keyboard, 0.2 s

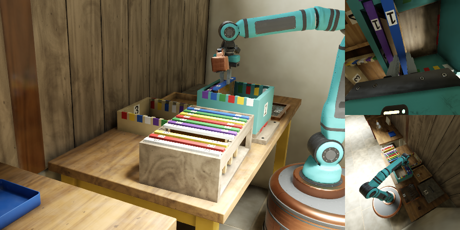R 252 392 1664, 1 100 0, 88 -1 -47, 19. Camera 609, 1 32 95, 100 -3 0

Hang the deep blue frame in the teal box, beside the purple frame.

> f1 s1 x19
